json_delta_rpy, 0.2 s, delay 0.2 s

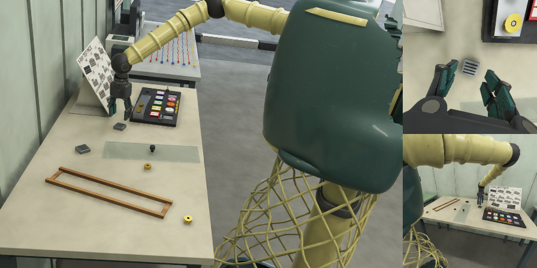R 827 -20 76, 0 0 -100, -98 -18 0, 60. Base. Camera -65 1193 835, 33 -81 -48, -89 -44 13

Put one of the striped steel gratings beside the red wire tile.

{"arm": {"position": {"x": -1.0, "y": 0.2, "z": -22.5}}}
